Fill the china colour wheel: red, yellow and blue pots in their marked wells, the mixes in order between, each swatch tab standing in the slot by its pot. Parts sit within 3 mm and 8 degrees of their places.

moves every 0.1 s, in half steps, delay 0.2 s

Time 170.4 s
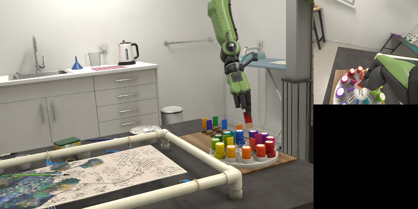C512 R572567537515599499479502402000t515538625i516552626m507544565r490541558e565463608

R516522472488536511500
R513530475494536510500
R512542482501536510500
R509548487508534510500
R505542489512526508500
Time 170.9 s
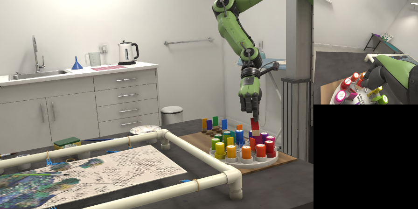C512 R576572530502599486450489414000t515538625i516552626m507545565r490542558e577489618

R504530491511518505500
R500514496
R500504500502504501500
hold
hold
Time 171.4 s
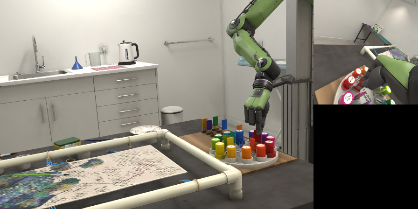C512 R577580528495600494436492424000t515538625i516552626m507545565r490542558e586501616

R498502499500504500500
R496508500499508497500
R497514501
R499514502501502498500
R500508500
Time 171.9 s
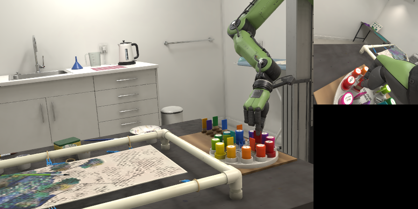C512 R576581528496600494433493426000t515538625i516552626m507545565r490542558e587502616

hold
hold
R500504500t503515494i502489496
R498506499t504521491i503482493
R498510499t504523490i504480491m500500499r500500499
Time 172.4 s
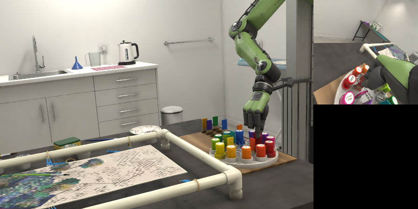C512 R576583528497600494433493427000t515538625i516552626m507545565r490542558e588503616

R500514500501500498500t504521491i503478491m500500498r500500498
R500516500r500501498
R500516500i504479491
hold
hold
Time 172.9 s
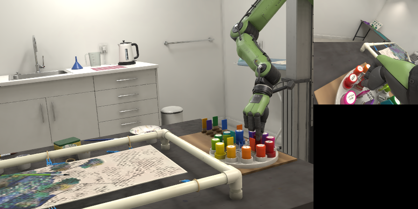C512 R576585528497600494432494426000t515539624i517552626m507545564r490543556e590505615

hold
R498508499t503516494i503484494
Rt501506498i501495498
R499508502t500499500i500501500
Rt500498500i499502500
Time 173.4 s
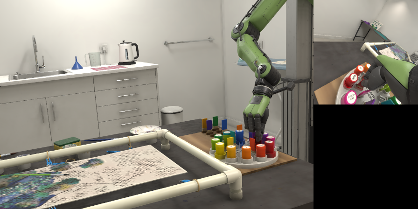C512 R576586528497600494433494426000t515540624i517553626m507545563r490543556e590505615

R499504502t500498500i499505501
R500498500t500497499i498508501
R500488500497494501500t500494499i497515500m500499505r500498504
R500478504493486500500i498513500m500499507r500499505
R495472518493478500500t500499500i499506499m500499506r500499505
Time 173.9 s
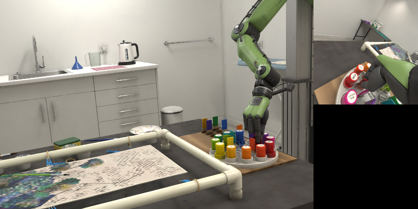C512 R576586528498600495433494426000t515535624i516555627m507544564r490543556e589504615

R492472535496470500500i500498499m499501504r500499505
R489478550499466497500m500500502r500499504
R488486559503464495500t500500501m500500502r500499504
R488492563506464494500m500500502
R489496565510464492500m500500502
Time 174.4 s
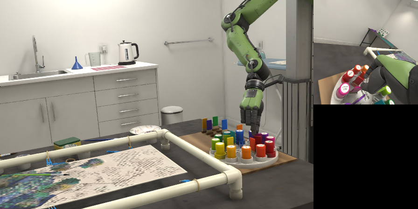C512 R574580536500600490452492413005t515532624i515562626m506544572r490541564e577489622

R487498565510464492500
R485500564511466490500
R482500565509466489500
R484500566509466489500
R483500570506466490500
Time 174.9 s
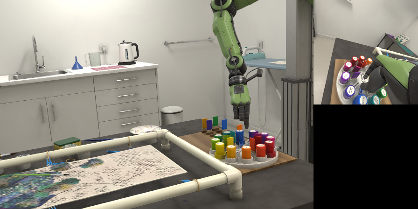C512 R571580553509600500482502402005t515532625i515561626m507543574r490540566e569473621

R483500577505466489500
R482500584502466489500
R480498590499466490500
R482498595495466492500
R481498600492468495500
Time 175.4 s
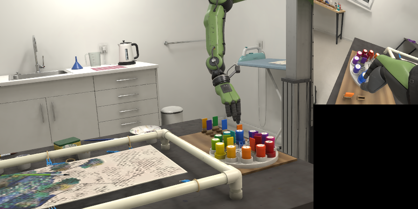C512 R567580573517598508514506401005t515532625i515561626m507543574r490540566e568468624

R483504601488472500500
R485510597485478505500
R491516570484488506500
R496518540486496507500
R499512516
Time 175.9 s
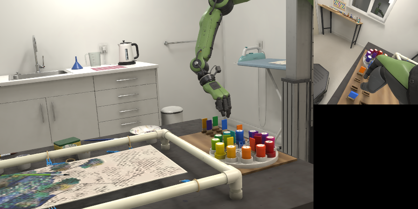C512 R562581598516599502538496407005t515532625i515561626m507543574r490540566e572473636

R501504506498500503500
R501500498
hold
R501502498t500505500i500495500
R503512499500504504500t501506500i501495500
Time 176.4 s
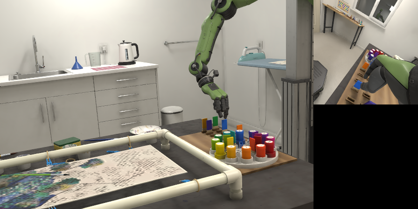C512 R562583601512599497539492408005t515532625i515561626m507543574r490540566e574475638

R504526500497506508500t500506500i501494500
R504528500496506509500t500506500i501494500
R502520501497504508500t500505500i501494500
R500510500t500503498i500496498
R500504500t501506497i501493497m500500498r500500497
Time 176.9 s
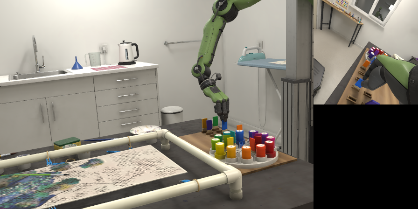C512 R562588601507600495536493407000t515539625i516555626m507543574r490540566e577479640

Rt501508497i501495497m500500497
R500498500501502498500t501508497i500498498m500500497r500500497
R495488497504504493500t501509498m500500497r500500497
R492476495508506488500t501507498i501495498m500500497r500500497
R487462491512508482500
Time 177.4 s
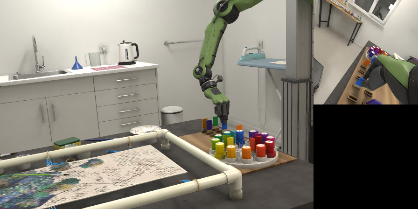C512 R562589601507600495534493406000t515540624i516555626m507544571r490541563e576479640

R484454487518514476500t501504499i501493498m500500497r500501498
R484452478523518475500
R486456467524520477500
R488464456522524481500t501506498m500501499r500501499
R488472449521528482500
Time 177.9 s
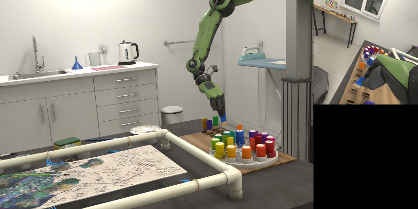C512 R559578598525596508523502403000t515540624i516555626m507544567r490541559e570469631

R491480444520532487500
R493486441520532491500
R495490435519534496500
R497492427517534499500
R503496418516534505500
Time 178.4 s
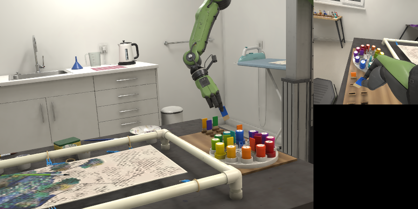C512 R557572584540590517498519402000t515540624i516555626m507545566r490542558e566463620

R508498414512534510500
R513500418509534513500
R514500426505530518500
R515500440501528520500
R516500453499526521500
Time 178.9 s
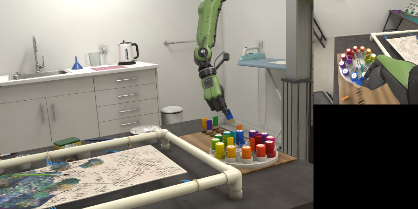C512 R558571563539591515466529410000t515540624i516555626m507545566r490542558e564457607

R516502468497526519500
R515500476494528520500
R515500488493530519500
R512498496493530519500
R511498505491532518500
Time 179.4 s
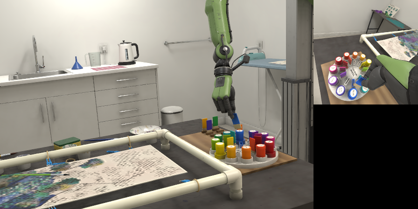C512 R562571552525597505441519421000t515540624i516555626m507545566r490542558e564456605

R511498509491534518500
R509498513490536515500
R509500513491536513500
R508502510492536512500
R510504506492536509500
